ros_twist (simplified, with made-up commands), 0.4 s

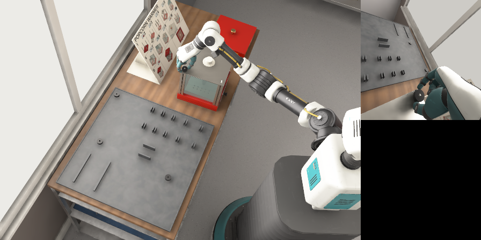R 528 -568 235, 1 0 -100, 93 37 1, 17, tips 12 25 124, 19 70 125, 7 45 69, -10 41 63, -21 40 56. Base. Camera 641 518 1583, -6 -51 -86, -100 -1 8

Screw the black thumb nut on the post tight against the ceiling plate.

twist: {linear: {x: 0.000, y: 0.000, z: 0.000}, angular: {x: 0.00, y: 0.00, z: 0.00}}
gripper: {position: 0.000}
thumb: {thumb_x: 0.001, thumb_y: 0.036, thumb_z: -0.001}
index: {index_x: 0.005, index_y: -0.034, index_z: -0.004}
middle: {middle_x: 0.000, middle_y: 0.000, middle_z: 0.000}
ring: {ring_x: 0.000, ring_y: 0.000, ring_z: 0.000}
little: {little_x: 0.000, little_y: 0.000, little_z: 0.000}
cmd_vel: {linear: {x: 0.000, y: 0.000}, angular: {z: 0.000}}
